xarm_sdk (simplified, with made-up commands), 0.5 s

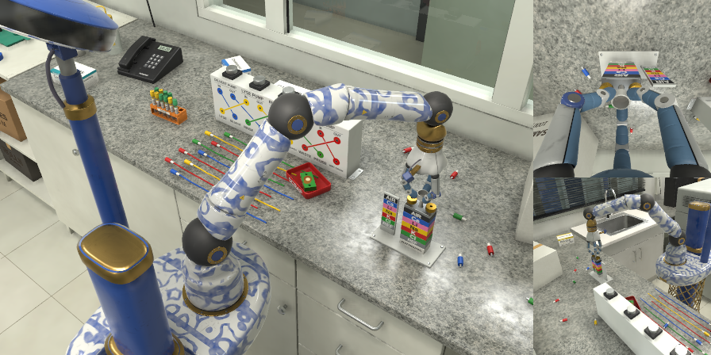R 510 -298 1080, 1 0 -100, 53 85 0, 21, tips 0 -19 145, 14 8 145, -18 10 146. Base. Camera -529 -692 2036, 58 50 -64, 62 -78 -5
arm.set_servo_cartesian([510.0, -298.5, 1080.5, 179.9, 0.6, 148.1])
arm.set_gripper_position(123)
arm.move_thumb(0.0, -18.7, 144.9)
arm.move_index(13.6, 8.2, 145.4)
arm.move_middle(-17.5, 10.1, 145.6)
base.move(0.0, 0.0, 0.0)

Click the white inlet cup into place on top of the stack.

arm.set_servo_cartesian([510.7, -298.6, 1065.7, 179.9, 0.4, 148.1])
arm.set_gripper_position(28)
arm.move_thumb(0.0, 4.1, 131.9)
arm.move_index(-14.8, -9.1, 123.8)
arm.move_middle(12.5, -8.1, 123.8)
base.move(0.1, 0.0, 0.0)
